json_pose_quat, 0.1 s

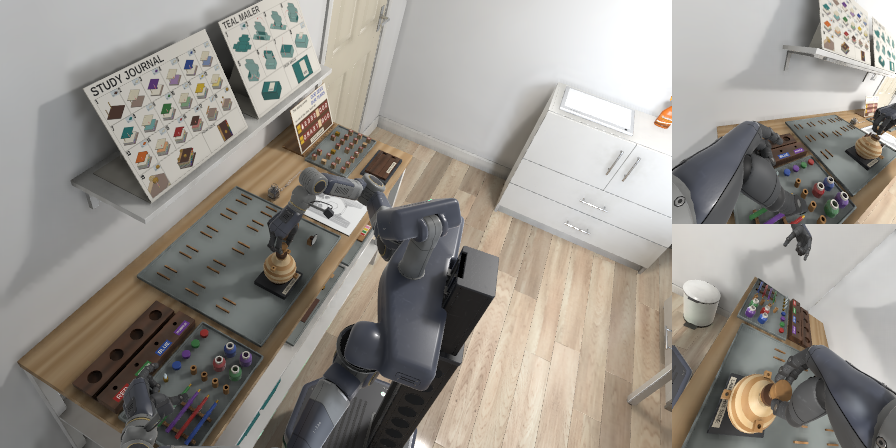R 417 -138 181, 2 0 -100, 42 91 1, 22, tips 14 27 124, 24 62 126, 6 64 125, -10 43 56, -22 42 51. L 476 408 246, -17 -76 -63, -93 33 -14, 59, tips 15 3 124, 15 -97 126, 6 -44 74, -10 -41 66, -21 -40 59. Base. Camera 106 822 1321, 12 -70 -70, -94 -31 15
{"right": {"position": [0.417, -0.138, 0.181], "rotation": [0.009, 0.214, 0.977, 0.002], "gripper": 0.022, "thumb": [0.014, 0.027, 0.124], "index": [0.024, 0.062, 0.126], "middle": [0.006, 0.064, 0.125], "ring": [-0.010, 0.043, 0.056], "little": [-0.022, 0.042, 0.051]}, "left": {"position": [0.476, 0.408, 0.246], "rotation": [0.311, 0.495, -0.755, 0.297], "gripper": 0.059, "thumb": [0.015, 0.003, 0.124], "index": [0.015, -0.097, 0.126], "middle": [0.006, -0.044, 0.074], "ring": [-0.010, -0.041, 0.066], "little": [-0.021, -0.040, 0.059]}, "base": [0.000, 0.000, 0.000]}

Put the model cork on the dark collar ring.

{"right": {"position": [0.417, -0.137, 0.169], "rotation": [0.007, 0.214, 0.977, -0.003], "gripper": 0.007, "thumb": [0.016, 0.038, 0.122], "index": [0.023, 0.056, 0.124], "middle": [0.006, 0.059, 0.124], "little": [-0.021, 0.041, 0.052]}, "left": {"position": [0.475, 0.408, 0.246], "thumb": [0.015, 0.004, 0.125], "ring": [-0.010, -0.040, 0.065]}}
